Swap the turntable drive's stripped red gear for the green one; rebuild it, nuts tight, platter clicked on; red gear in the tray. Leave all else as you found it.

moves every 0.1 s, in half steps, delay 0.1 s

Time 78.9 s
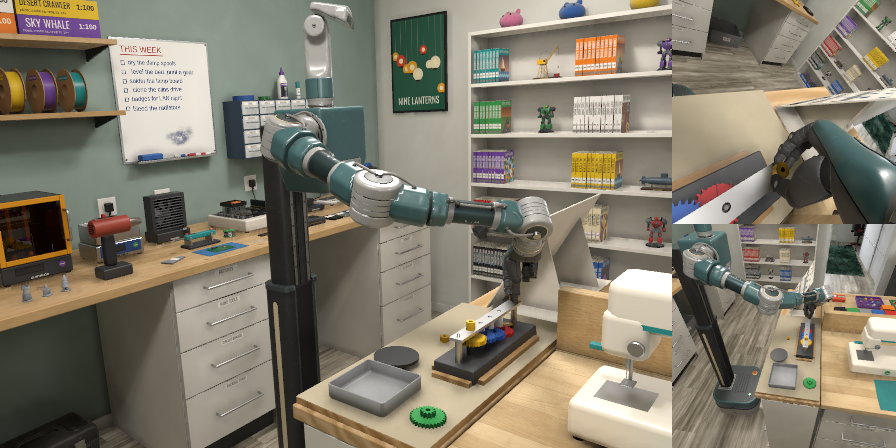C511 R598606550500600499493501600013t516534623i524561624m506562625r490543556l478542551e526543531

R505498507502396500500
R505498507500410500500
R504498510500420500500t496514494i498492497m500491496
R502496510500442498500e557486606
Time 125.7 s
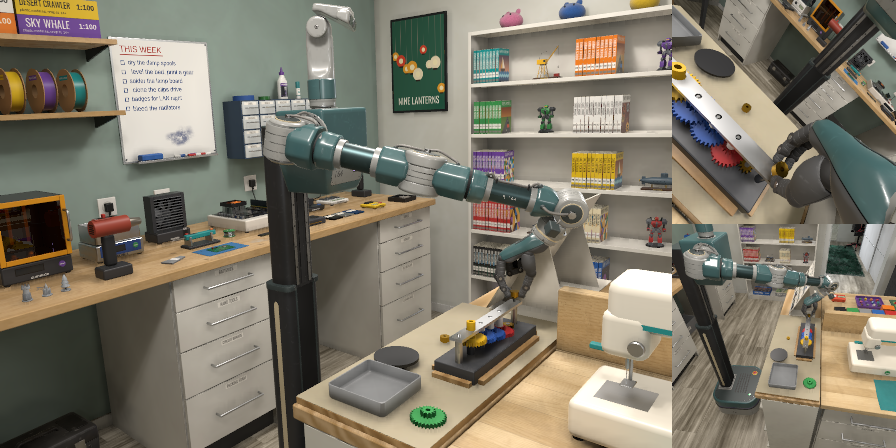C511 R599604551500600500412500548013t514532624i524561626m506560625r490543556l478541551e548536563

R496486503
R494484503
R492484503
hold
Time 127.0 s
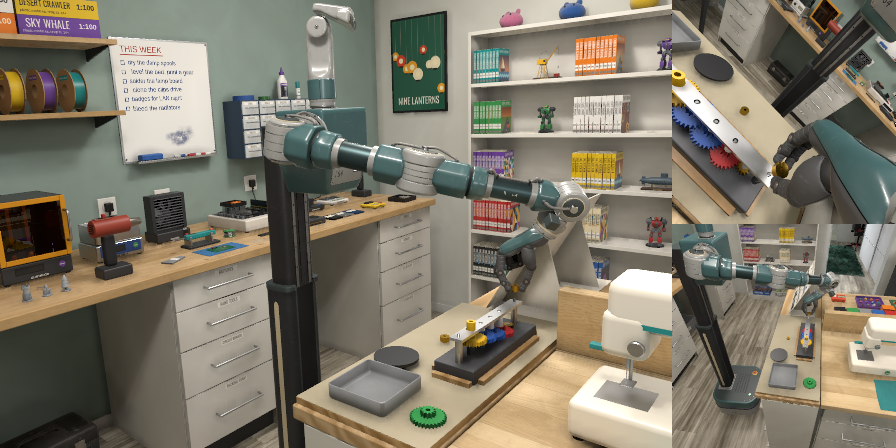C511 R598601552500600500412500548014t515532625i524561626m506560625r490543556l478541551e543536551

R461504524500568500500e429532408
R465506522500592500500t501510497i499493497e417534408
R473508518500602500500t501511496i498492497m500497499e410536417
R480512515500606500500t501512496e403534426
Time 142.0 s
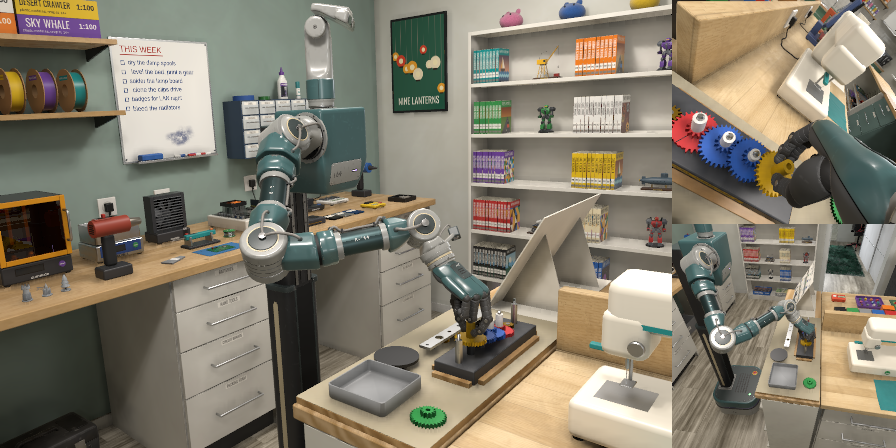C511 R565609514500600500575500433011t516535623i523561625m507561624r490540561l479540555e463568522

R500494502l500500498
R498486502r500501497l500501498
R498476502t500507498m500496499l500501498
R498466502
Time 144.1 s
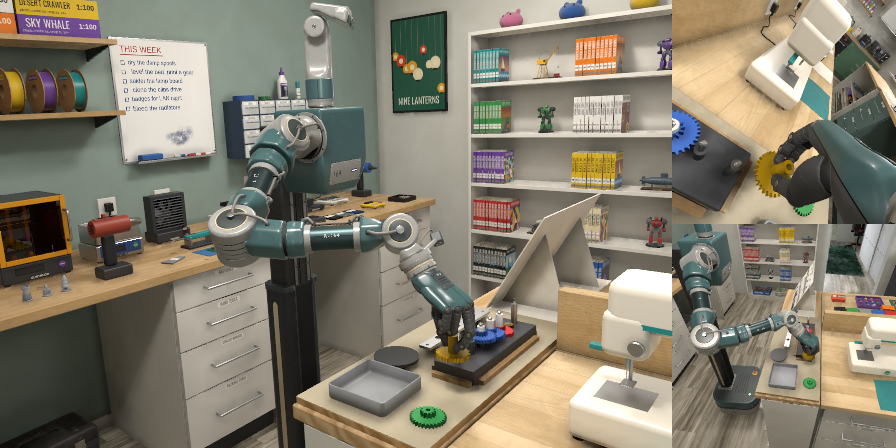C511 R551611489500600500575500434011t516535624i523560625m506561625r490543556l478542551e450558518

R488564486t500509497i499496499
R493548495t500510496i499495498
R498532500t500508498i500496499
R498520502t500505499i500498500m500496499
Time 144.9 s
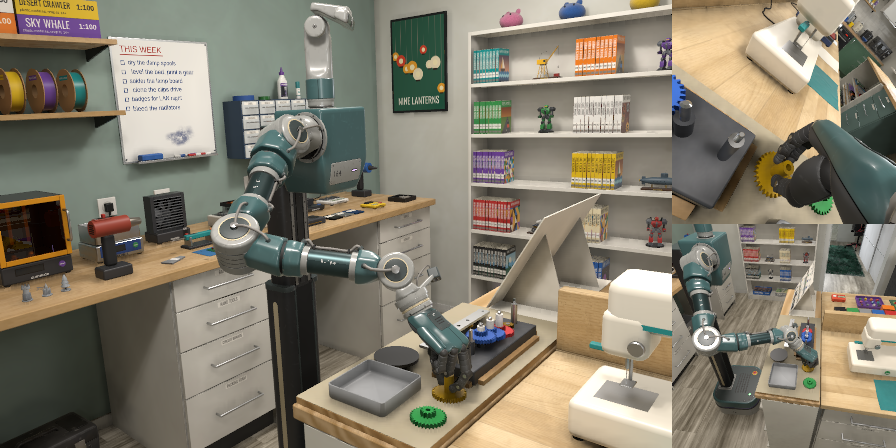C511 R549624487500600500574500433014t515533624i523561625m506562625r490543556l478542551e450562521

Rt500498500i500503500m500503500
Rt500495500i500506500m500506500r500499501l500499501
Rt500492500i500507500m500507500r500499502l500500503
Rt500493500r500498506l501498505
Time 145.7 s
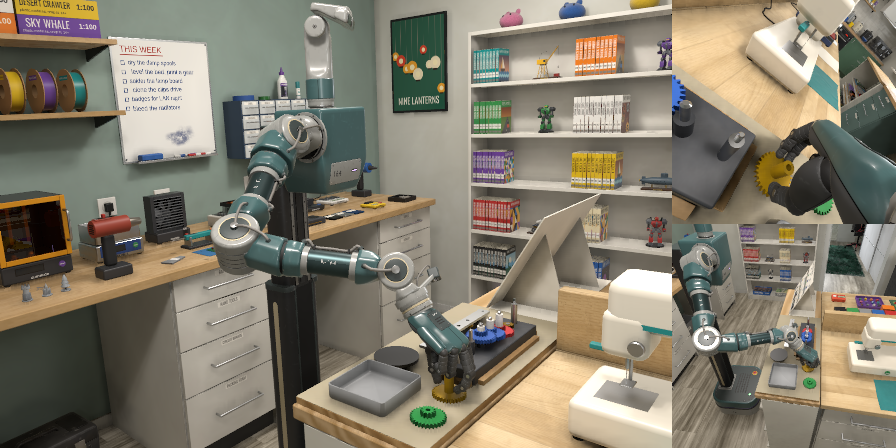C511 R549624487500600500574500433032t515524624i524570625m506570626r490540564l478539558e450562521

Rl500500502
Rr500500501
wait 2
R499484504t500494500i500506500m500506499
R501468504t500488500i500512500m500512499
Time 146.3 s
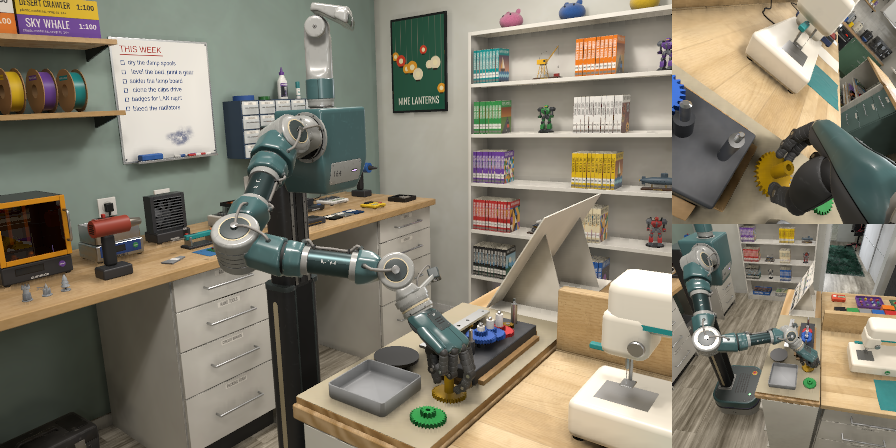C511 R549623487500600500574500433032t515524624i524570625m506570626r490540566l478539560e450562521

R504446510t500483500i500516500m500516500
R511430519t500482500i500517500m500517500
R522426535t500486500i500514500m500514500
R535430553i500508500m500508500
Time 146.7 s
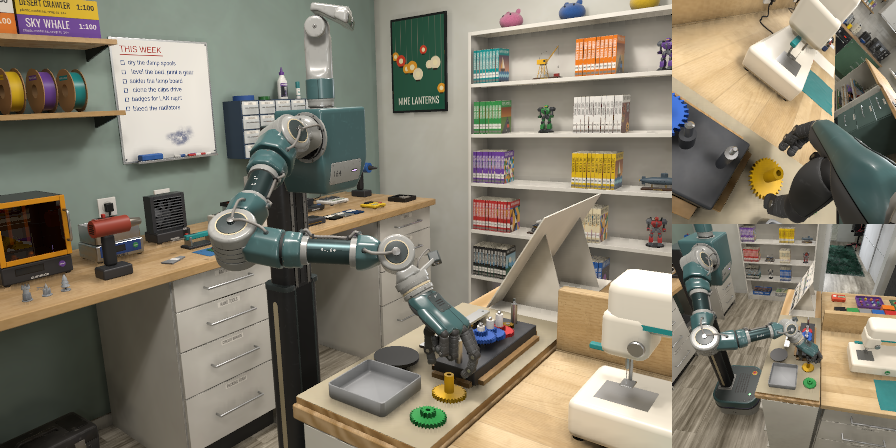C511 R551611489500600500574500433070t515505624i524589625m506589625r490540566l478539560e450559519

R545448568e536506494
R550466575
R551486581
R553500583
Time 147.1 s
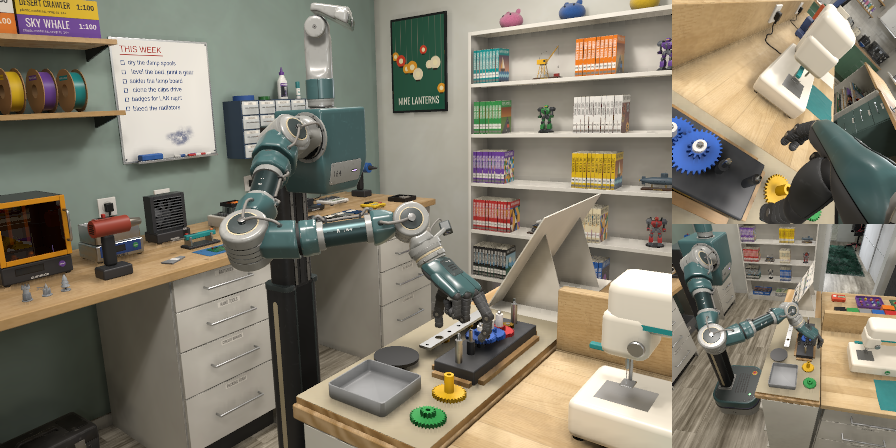C511 R560602503500600500574500433081t515499624i524595625m506595625r490540566l478539560e460562519

R549508579
R545510570
R532510552
R520508535
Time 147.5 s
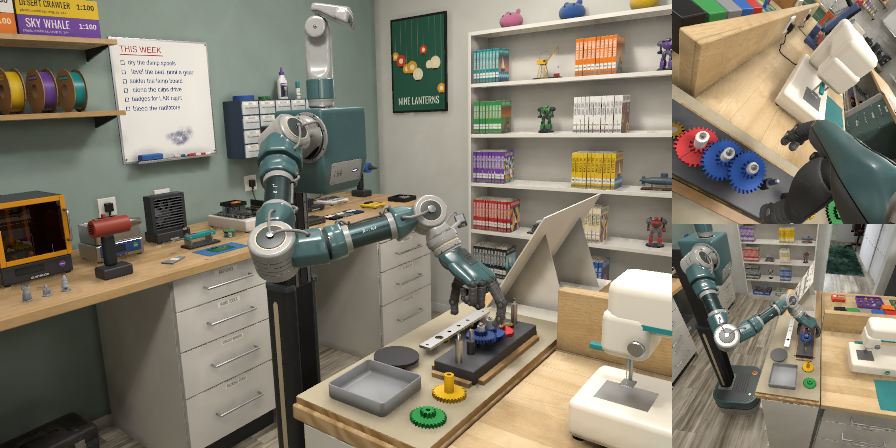C511 R571603519500600500574500433081t515499624i524595625m506595625r490540566l478539560e471569523

R509502519
hold
hold
hold
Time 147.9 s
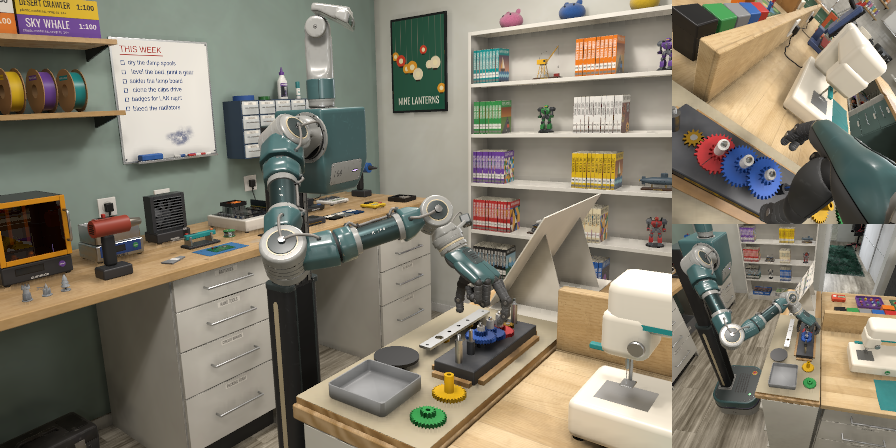C511 R572604521500600500574500433081t515499624i524595625m506595625r490540566l478539560e473570524

R500514502
R500528502500498500500
R501540504
R500542502
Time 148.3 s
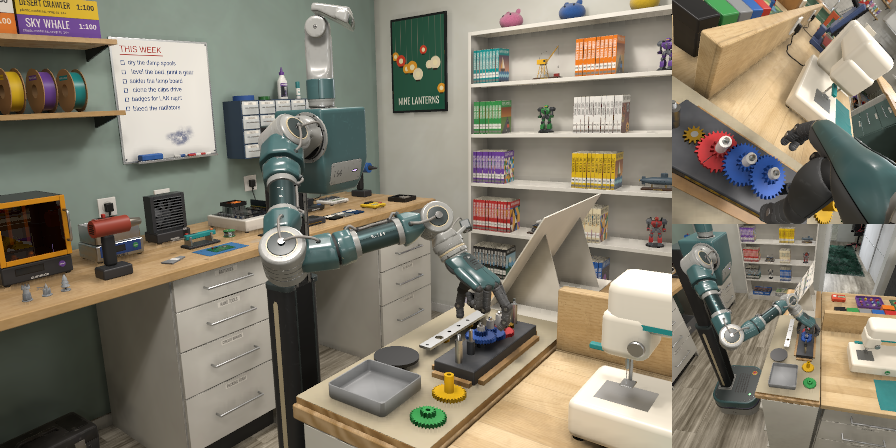C511 R573609521500600500575500434081t515499624i524595625m506595625r490540566l478539560e472571525

R498538502
R498526502
R501512504
hold
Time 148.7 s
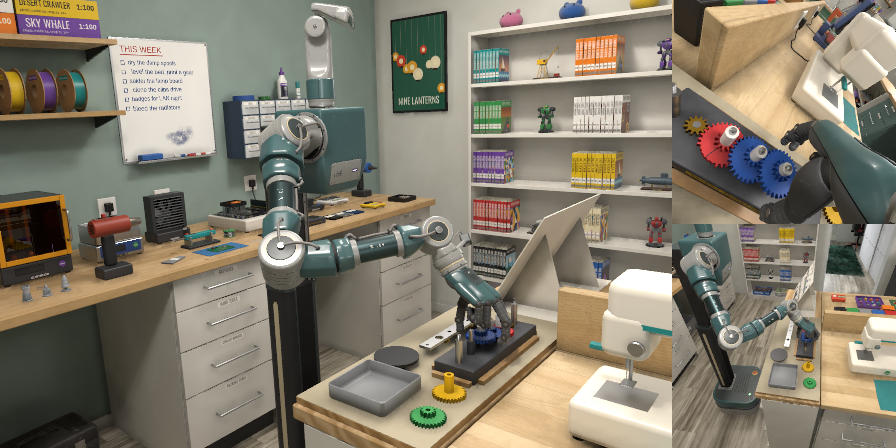C511 R573616521500600500575500434081t515499624i524595625m506595625r490540566l478539560e471573527

hold
Rt500505500i500498500m500497500
R498500502t500510500i500492500m500491500
Rt500514500i500488500m500488500
Rt500506500i500489500m500488500
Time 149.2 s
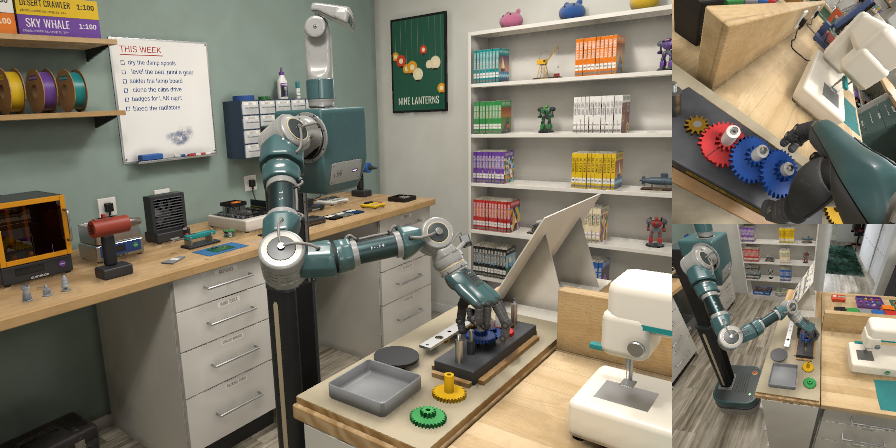C511 R573616521500600500575500434064t515508624i524587626m506587625r490540566l478539560e471573527

Rt500505500i500495500m500495500
Rt500501500i500501500m500500499
Rt500509500i500499500m500499500r500500499l501500499
Rt501514499i500495499m500495499r500500497l501500497
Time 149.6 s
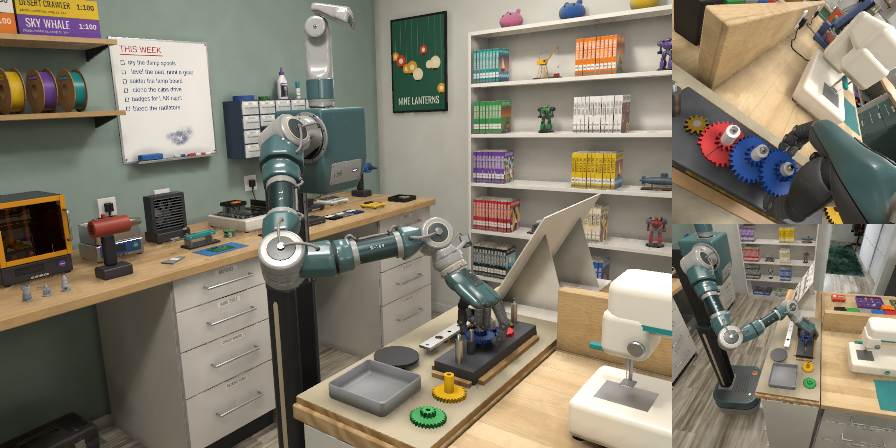C511 R573616521500600500575500434059t515510624i524584626m506584625r490540566l478539560e471573527

Rt501516499i499493500m500493499
Rt501514499m500493499r500500497l501500497
Rt501515499i499492500m500492499r500500497l501501497
hold
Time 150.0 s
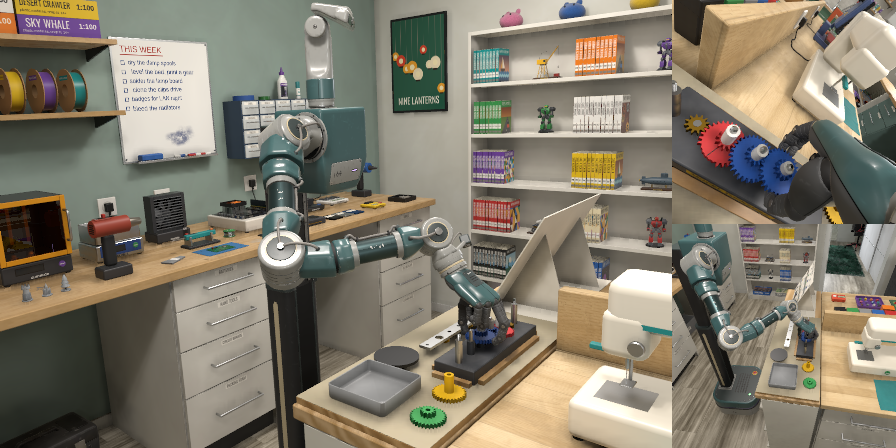C511 R573616521500600500575500434057t515511624i523583626m506583625r490540562l479539556e471573527

Rr500500497l500500498
Rr500501497l500500498
R498492502e499492492
R498482502r500501498l500501498
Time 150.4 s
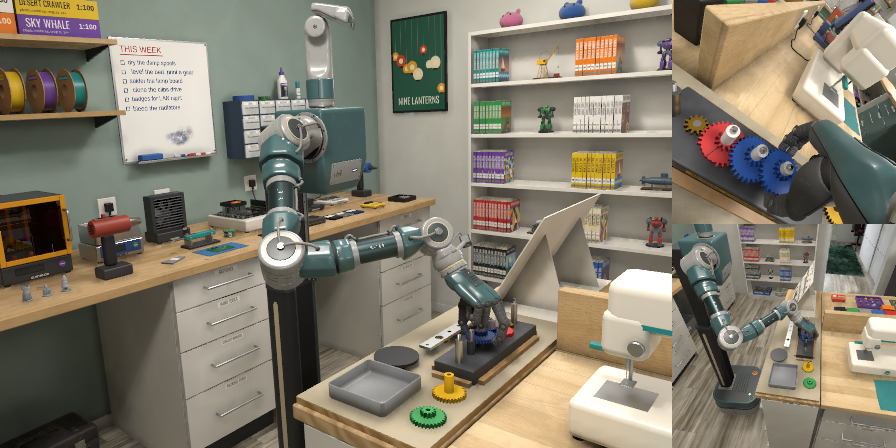C511 R573615521500600500575500434057t515511624i523583626m507583625r490541559l479540553e471573526

R498474500
R498468502
R500462502r500501499l500501499
R500460502
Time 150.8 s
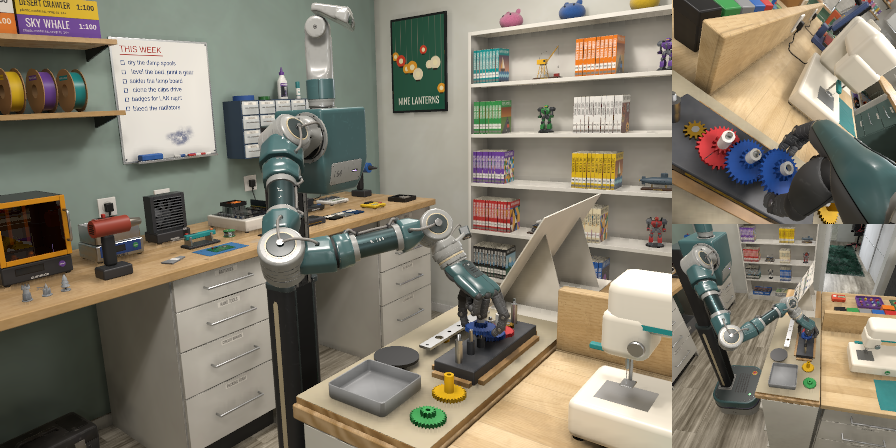C511 R572609521500600500575500434057t515511624i523583626m507583625r490541557l478541552e472571525

R500464502
R498472502r499501499
R499484504
hold
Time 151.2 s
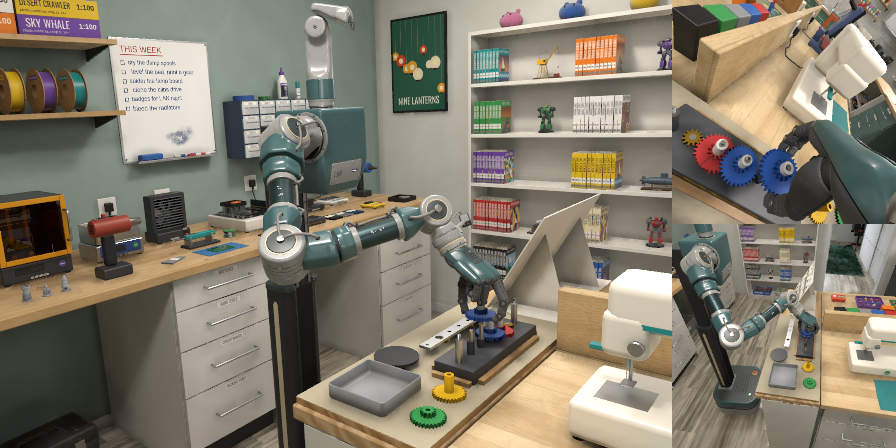C511 R572603521500600500575500434057t515511624i523583626m507583625r490542556l478541551e472569523

hold
hold
R490498489
R476496475
R459496460
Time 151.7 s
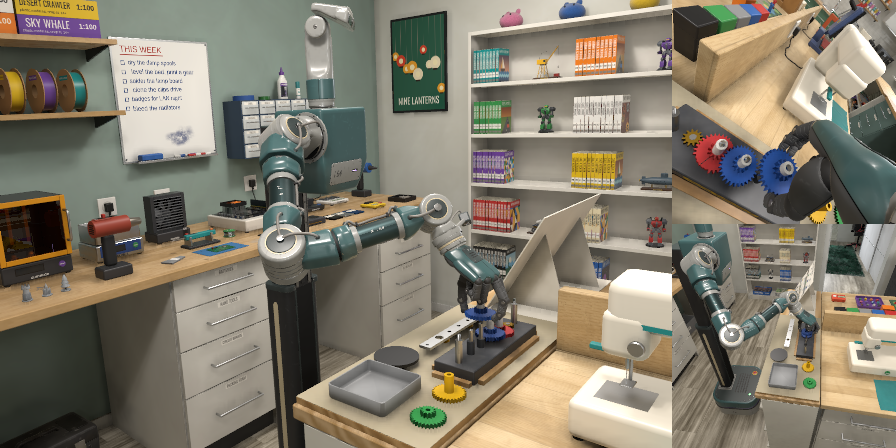C511 R571603519500600500575500434057t515511624i523583626m507583625r489542556l478541551e470568522

R450496449
R449498445
R454502453e447468486
R469506468
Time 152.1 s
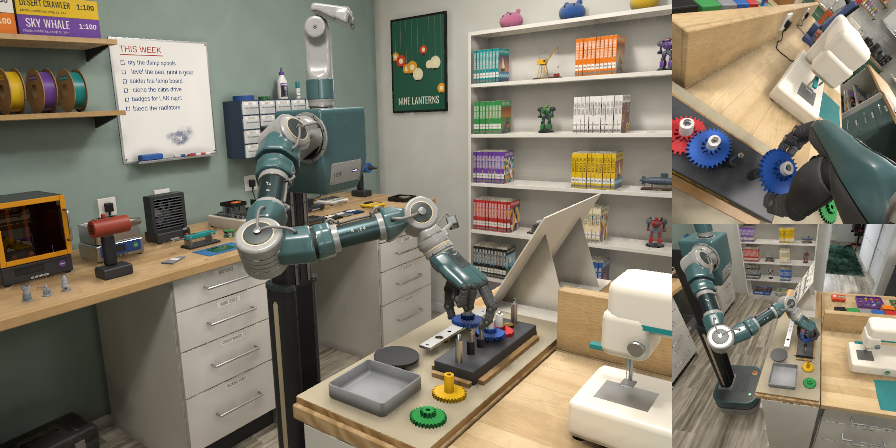C511 R561603508500600500575500434057t515511624i523583626m507583625r489542556l478541551e458563519

R483512484
R493512497
R498510500
R500508502
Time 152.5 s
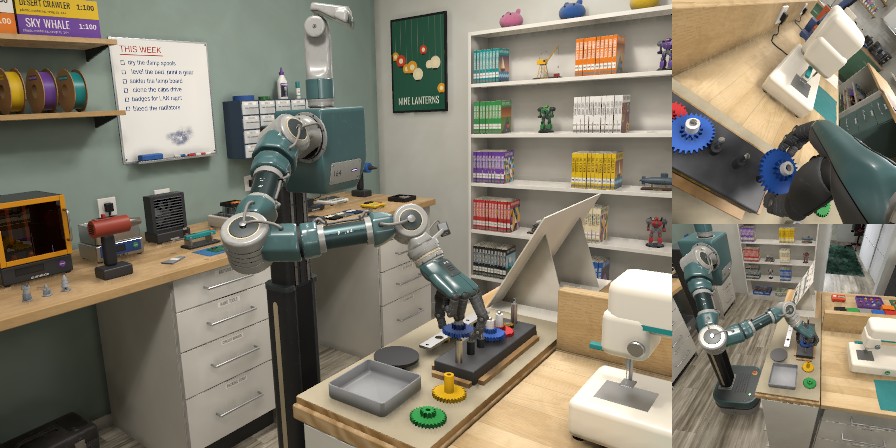C511 R557605505500600500575500434057t515511624i523583626m507583625r489542556l478541551e456562519

R499506504t500516498i500493499
R499502504
hold
hold
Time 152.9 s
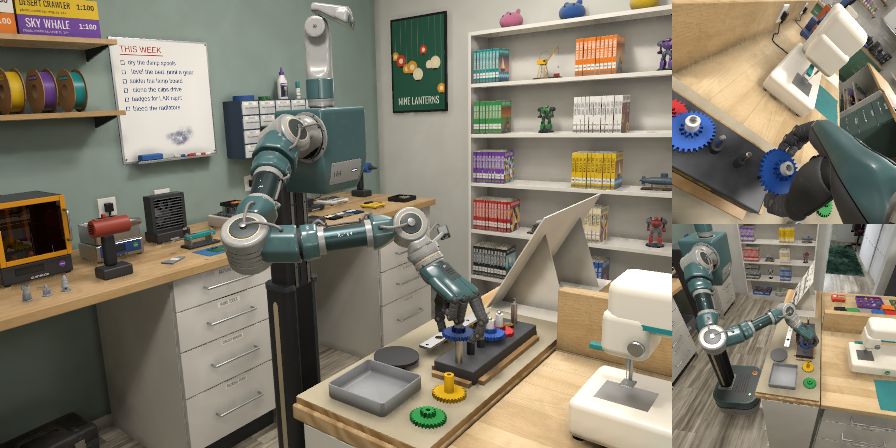C511 R557606505500600500575500434057t515511624i524583625m507583625r489542556l478541551e455562520

R500504502
R500510502t500511499i500494500m499494499
R499512504t500504500i500498500m500498500
R499508504t500499500i500501500m500501500
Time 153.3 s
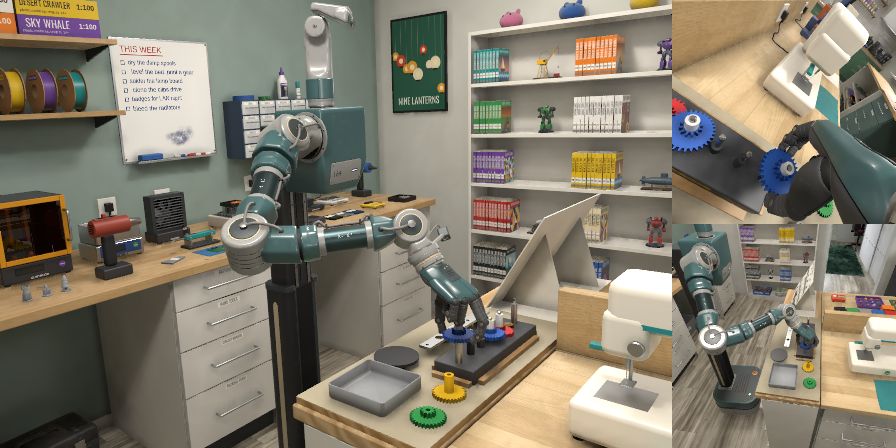C511 R558608504500600500575500434057t515511624i524583625m506583625r489542556l478541551e455563520

Rt500499500i500501500m500501500
R500498502t500499500i500502500m500502500
R500486502t500498500i500503500m500503500
R501472504t500494500i500506500m500506500r500499501l500499501
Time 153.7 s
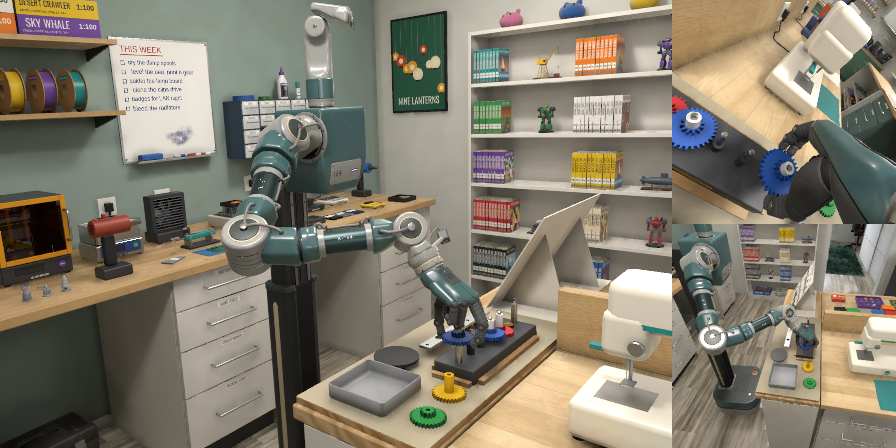C511 R557609505500600500575500434061t514509624i524585625m506585625r489542556l478541551e455563520

R505452509t500489500i500510500m500510500r500499504l500499504
R513444520t500491500m500508500l500499503
R535462541i500504500r500499507l501499505
R554490560t501499500m500501500l501499504
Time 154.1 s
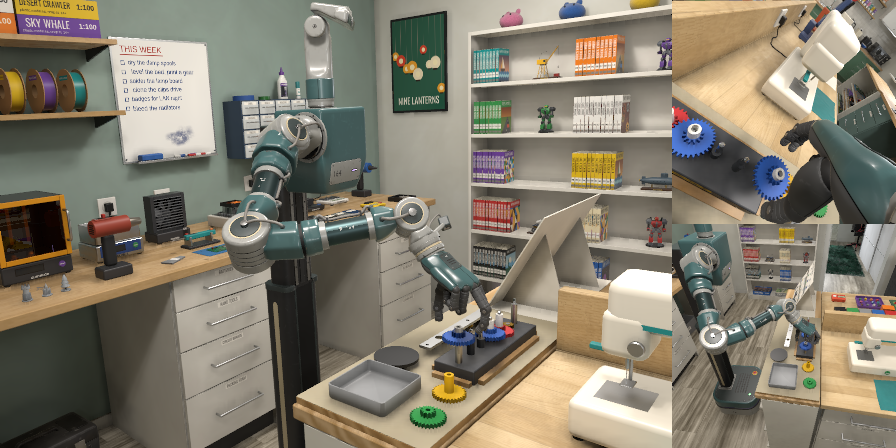C511 R560599507500600500575500433081t514499624i524595625m506595625r490541560l478540554e460562519

R562510573r500499505l501499504
R562518571e566532522
R555522566e560526521
R547518557
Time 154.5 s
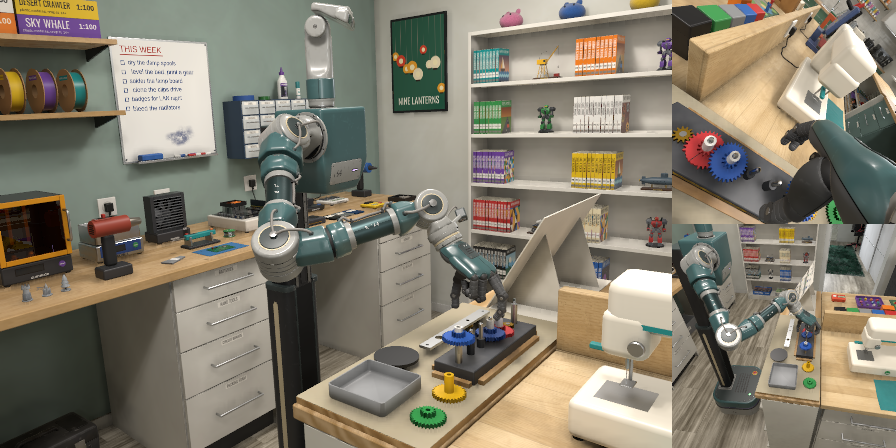C511 R573602521500600500575500434081t515499624i524595625m506595625r490540566l478539559e475569523

R535514543
R523508529
R511502517
hold
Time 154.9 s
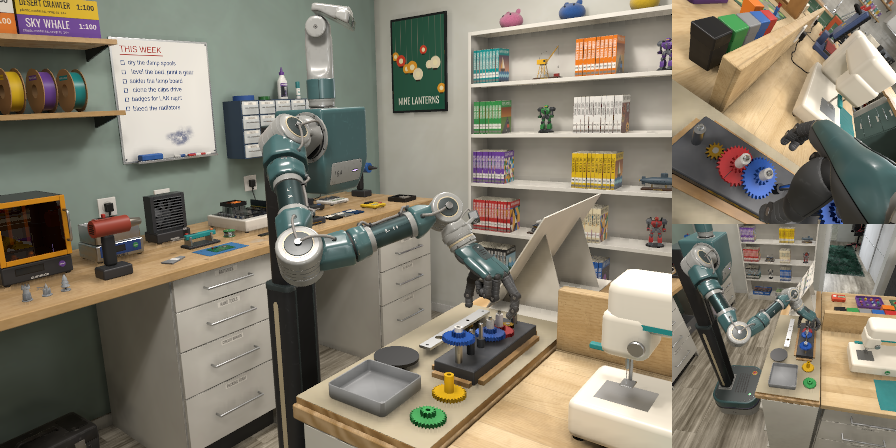C511 R580604529500600500575500434081t515499624i524595625m506595625r490540566l478539559e481572527

hold
hold
R498516502
R498532502
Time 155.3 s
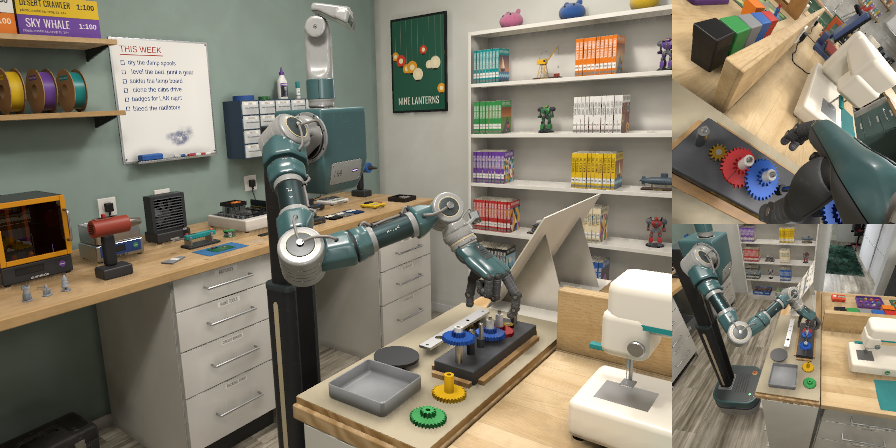C511 R580605529500600500575500433081t515499624i524595625m506595625r490540566l478539559e481572527

R498548502
R498554502
R498546502
R500530502
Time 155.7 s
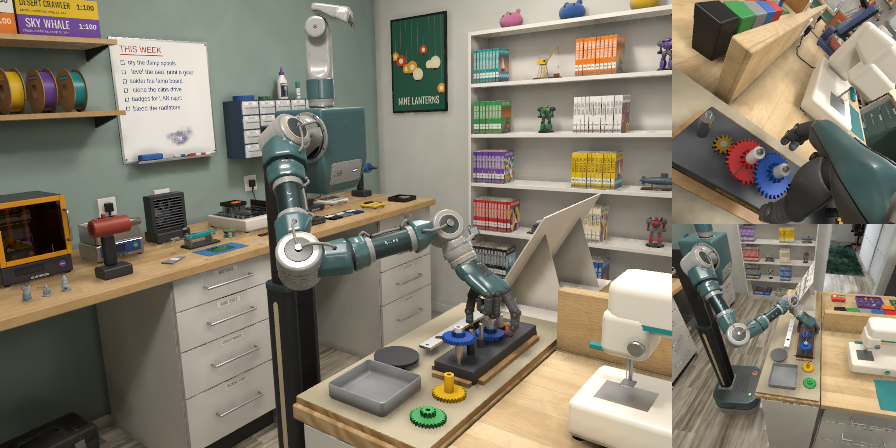C511 R579616529500600500575501433081t515499624i524595625m506595625r490540566l478539559e479575529

R501514504
hold
hold
Rt500503500i500497500m500497500
R500500502t500508500i500491500m500492500
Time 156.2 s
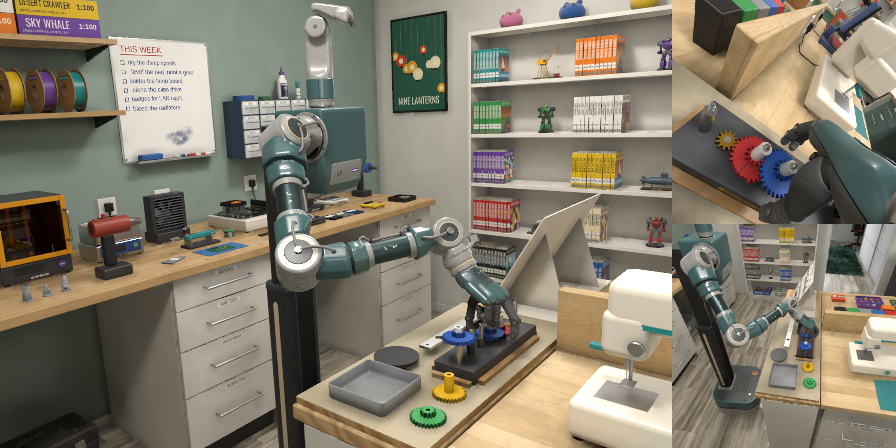C511 R580618529500600500575500434080t515499624i524594625m506594625r490540566l478539559e479576530

Rt500512500i500488500m500488500
Rt500511500i500488500m500488500
Rt500502500i500499500m500499500
Rt500506500i499497500m500498500r500500499l500500499
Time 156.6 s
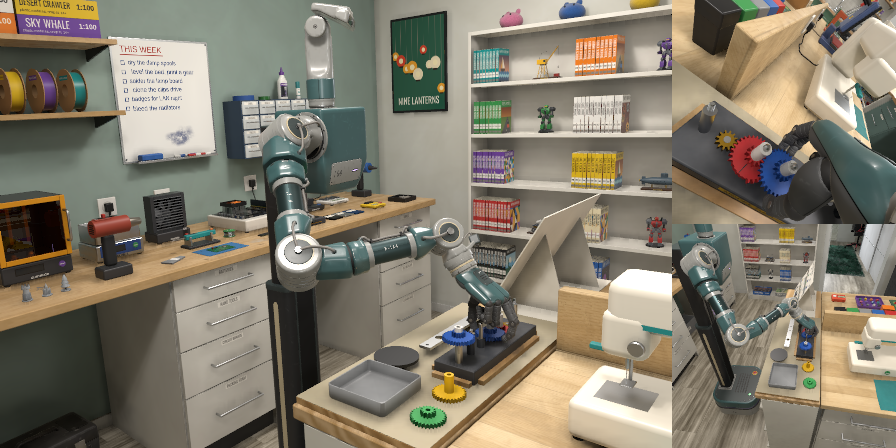C511 R580618529500600500575500434061t515508625i524584625m506584626r490540566l478539559e479576530

Rt500513499i499495500m500496499r500500497l501500497
Rt500514499i499493500m500494499
Rt501515499i500491500m500492499r500500497
Rr500500497l501501498
Ri500491499l501501498
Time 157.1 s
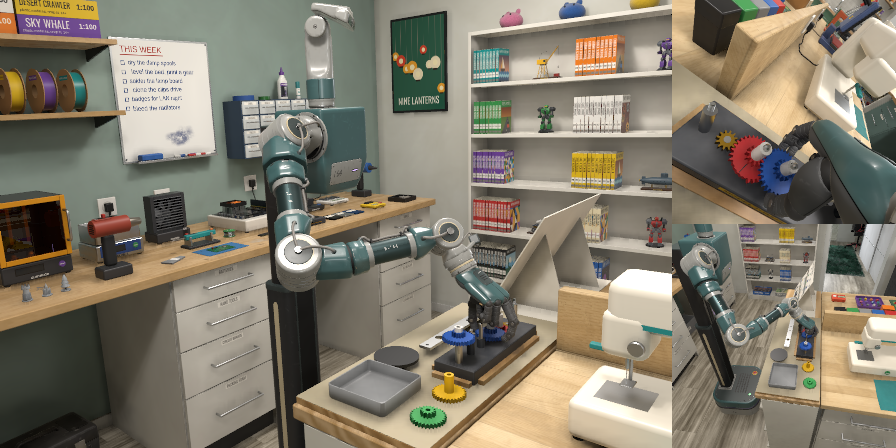C511 R580618529500600500575500434057t515511624i524583626m507583625r490540562l479539556e479576530

Rr500500497l500501498
hold
Rr500501497l500500498
R498490502
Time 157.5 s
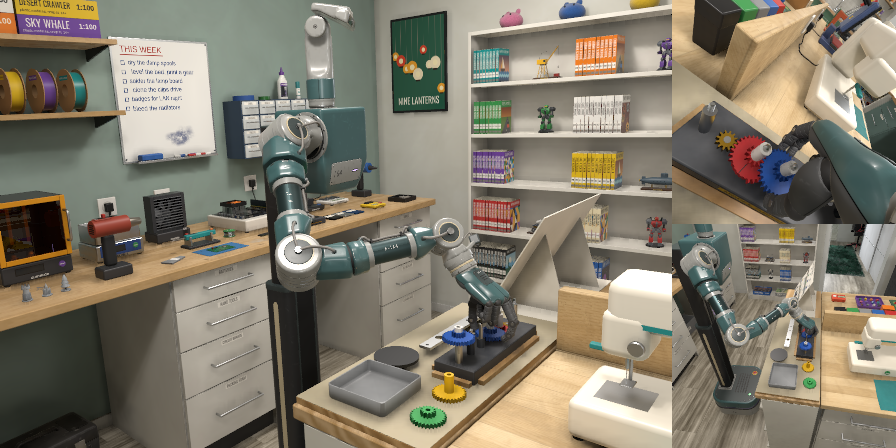C511 R580618529500600500575500434057t515510625i524582625m507582625r490540559l479540554e479576530

R500480502r500501498l500501498
R500470502
R500462502
R500456502r500501499l500501499
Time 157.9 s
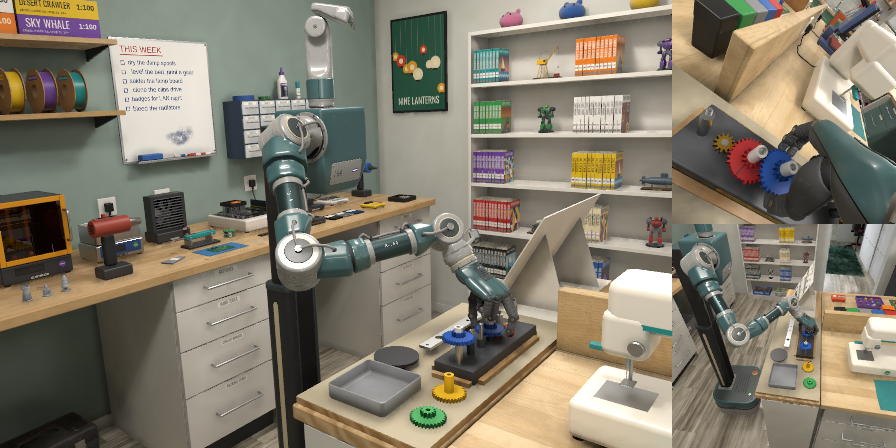C511 R580613529500600500575500434057t515510625i524582625m507582625r490541557l478541552e480575529

R498454502e506482485
R499458504
R500468502t502515499r500502499
R501482504
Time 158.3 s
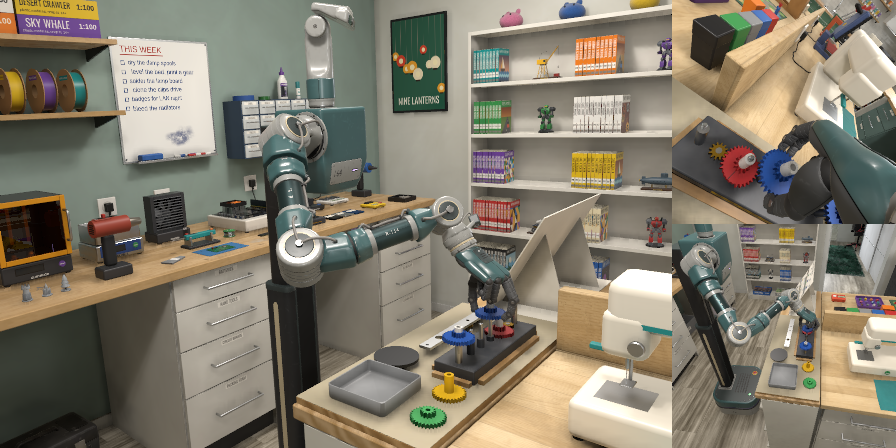C511 R580605529500600500575500433057t515510625i524582625m507582625r490542556l478542551e481572527

hold
hold
hold
R510498513
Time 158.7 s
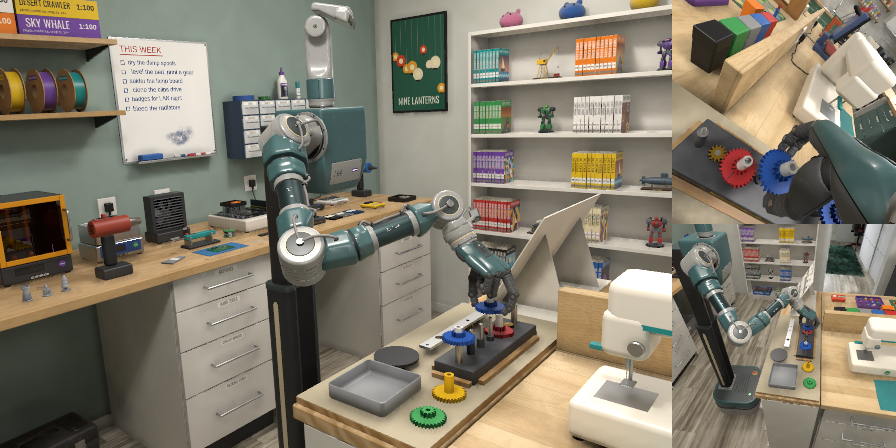C511 R580603529500600500575500434057t516510625i524582625m507582625r490543556l478542551e481572526

R522498527
R537496545
R545496556
R550496561
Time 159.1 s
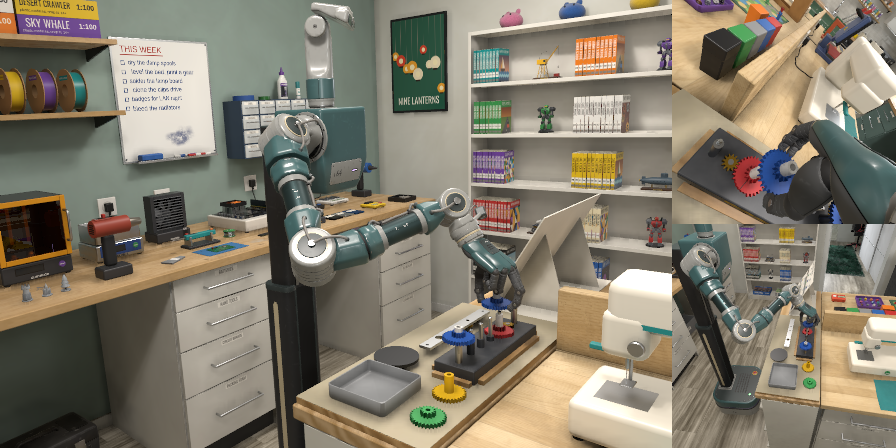C511 R587603537500600500575501434057t516510625i524582625m507582625r490543556l478542551e490574531

R550494561498500498500
R547498557e555502528
R540502548e546500523
R527510532
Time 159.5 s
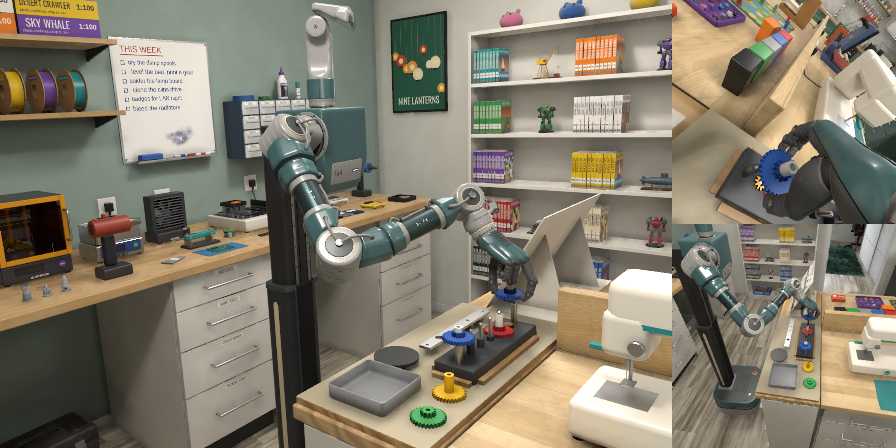C511 R597603548500600500575500434057t516510625i524582625m507582625r490543556l478542551e502575537

R513514518
R504512510
R499508504
R500508502
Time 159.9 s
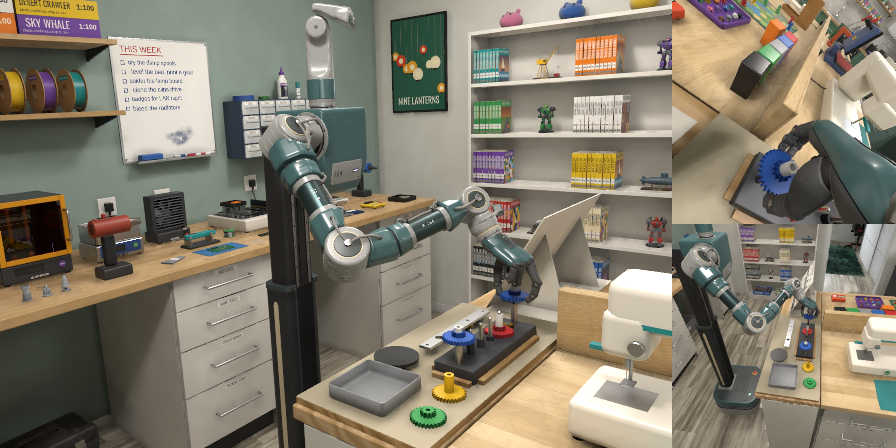C511 R599605551500600500575500434057t516510625i524582625m507582625r490543556l478542551e503575539

R500506502
R501504504
hold
hold
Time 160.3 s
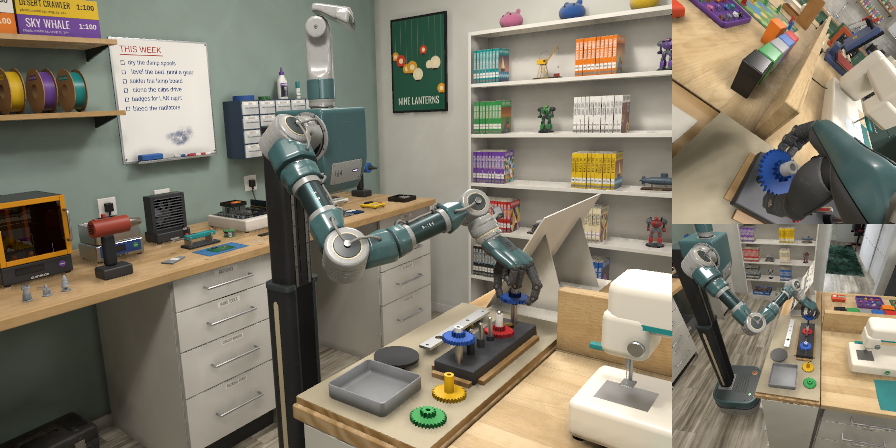C511 R599606551500600500575499434057t516510625i524582625m507582625r490543556l478542551e503576539

R498498502
hold
R498504502
R498510502t500512499i499494500m500495499
R498510502t500504500i500498500m500498500
R500508502t500499500i500501500m500501500
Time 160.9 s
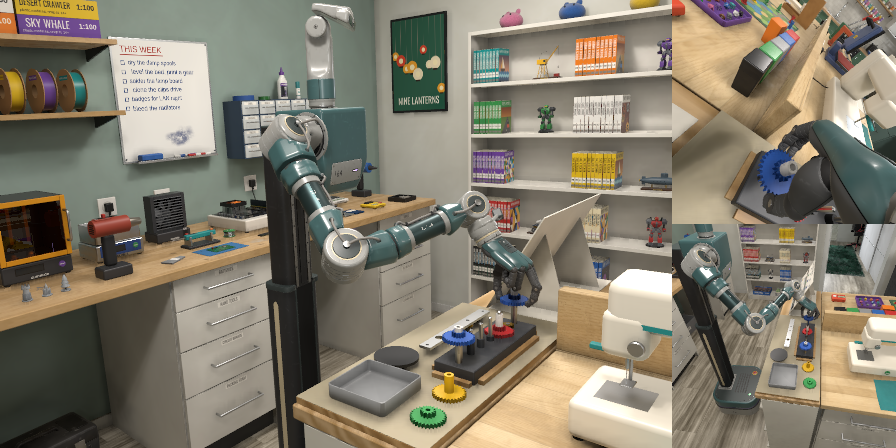C511 R599608550500600500575499434058t516510625i524582626m507582625r490543556l478542551e502576539

Rt500499500i500501500m500501500
R501498504t500498500i500502500m500502500
R499486504t500498500i500502500m500503500
R498470502t499500500i499497500m500497500r500497510l501497509
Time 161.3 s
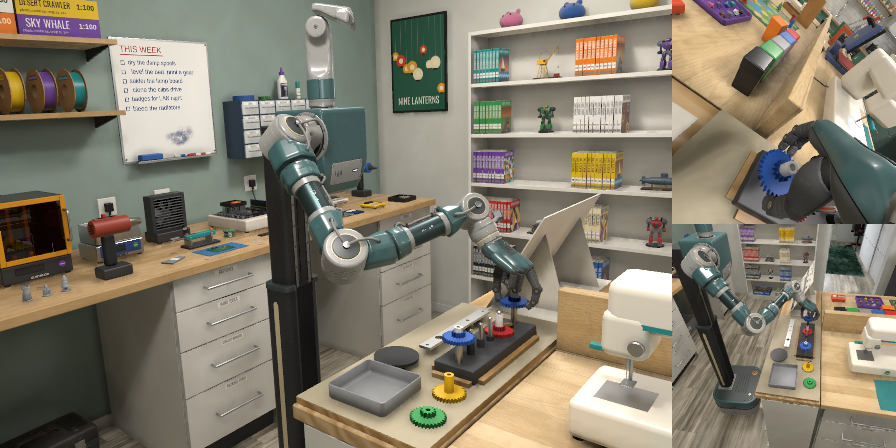C511 R599608551500600500575499434062t516508625i524584625m507585626r490543556l478542551e503576539

R498450500t499500500i499491500m500490500
R493438497i500488500m500488500
R474456476i500496500m500496500
R452486455t500509499i500499499m500499499l500500499e452490463
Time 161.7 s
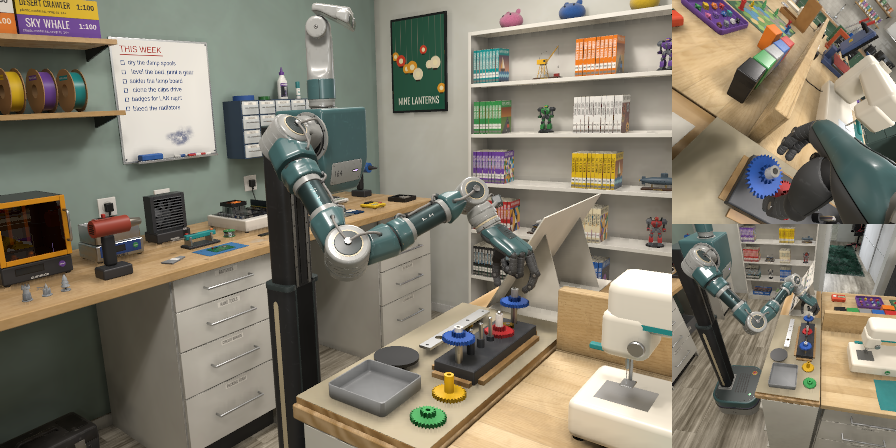C511 R597597548501600499575499434052t515507625i524575626m507574626r490540565l479539560e503574536

R446518450t500501500i500497500m500497500l501500500
R455534458t500505500i500495500m500495500l500500501
R469534472t500508500l500500501
R483524484t500503500i500499500m500499500
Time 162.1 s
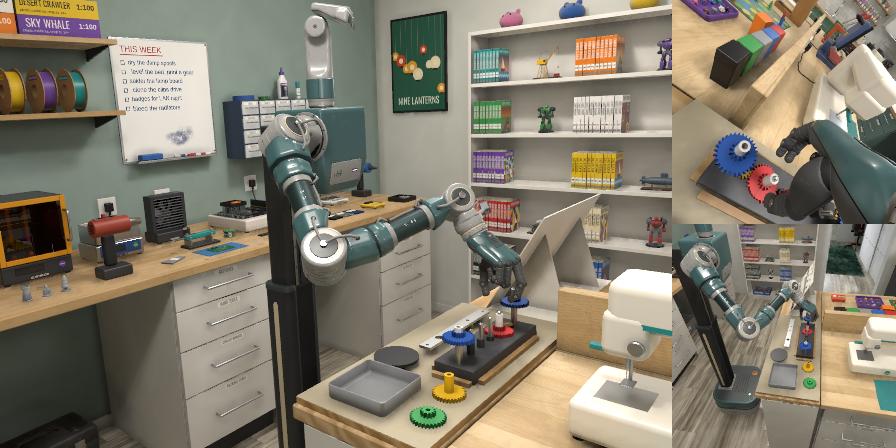C511 R587603538501600500575499434042t515514625i524571625m507571625r490540566l479539560e490574531

R493512495t501508499i500497499m499496499r500500499l500500499
Rt500502500i500499500m500499500r500500501
Rt500505500
Rt500501500m500501500r500500501
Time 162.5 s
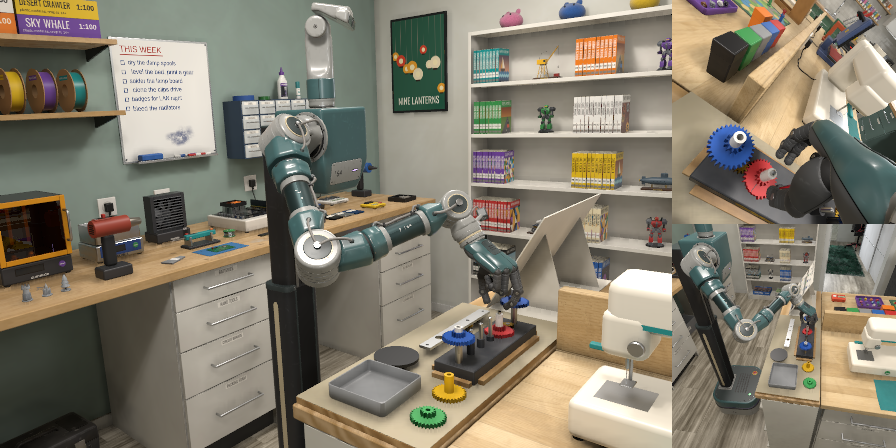C511 R586604538500600500575499434035t515520624i524570625m507570625r490540566l479539559e489574531

R498500502t500507499i500497499m500498499r500500499
R498510502t500501500i500499500m500501500r499500500l500500501
R499520504t500505500i500498500m500498500r500500499l501500500
R499530504t500500501i500502501m500502501r500500501
R499534504
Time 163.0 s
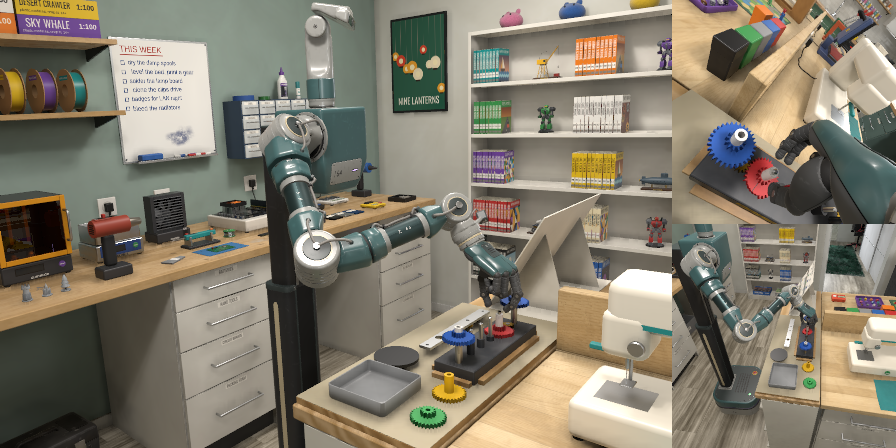C511 R586607538500600500575500434029t515524624i524568625m506569625r490540566l479539559e488576532

R499528504i500502500
R500520502t500499500
R500510502500500500500
hold
